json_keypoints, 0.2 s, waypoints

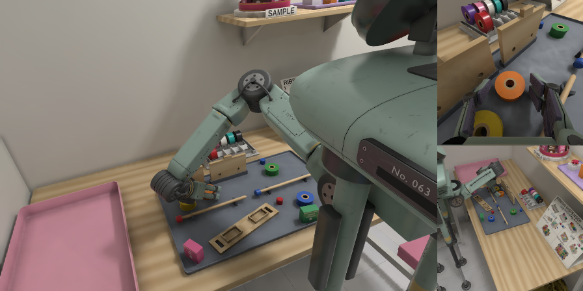R 617 240 33, 55 -53 -65, -70 -72 1, 74. Base. Camera -148 392 668, 83 -23 -51, -30 -95 -7
{"arm": {"points": [552.1, 304.4, 110.6, 650.3, 274.2, 32.7, 584.7, 206.5, 33.3]}, "base": [0.0, 0.0, 0.000]}

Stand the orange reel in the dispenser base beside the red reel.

{"arm": {"points": [552.4, 305.3, 110.6, 640.1, 264.4, 32.8, 595.5, 218.3, 33.2]}, "base": [-0.1, -0.2, 0.000]}
